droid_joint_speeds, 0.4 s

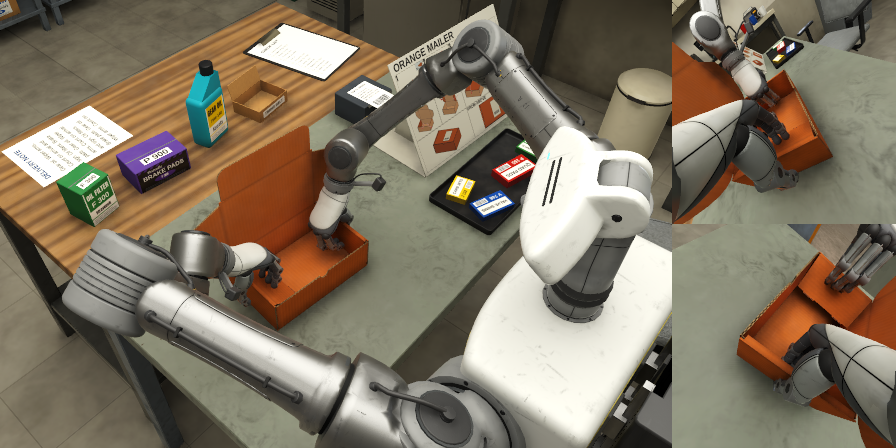R joints 91 51 -125 85 -44 35 112, 590 -204 26, -4 -33 -94, 5 94 -33, 5, tips 17 38 133, 23 59 133, 6 59 131, -11 47 60. L joints 102 41 -136 98 23 20 60, 594 42 77, 0 -3 -100, 0 100 -3, 50, tips 13 -18 134, 25 -84 135, 7 -85 135, -11 -84 131. Torso joints 713. Base. Camera -33 510 1087, 46 -51 -73, -75 -66 -1

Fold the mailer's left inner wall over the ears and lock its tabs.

[0.00, 0.00, 0.00, 0.00, 0.00, 0.00, 0.00, 1.00, 0.000, 0.000, 0.000, 0.000, 0.000, 0.000, 0.000, 0.000, 0.000, 0.000, 0.000, 0.000, 0.00, -0.18, -0.10, -0.27, -0.03, 0.24, -0.02, 0.52, 0.000, 0.000, 0.000, 0.000, 0.000, 0.000, 0.001, 0.003, 0.000, 0.000, 0.000, 0.000, 0.000, 0.000, 0.000, 0.000]
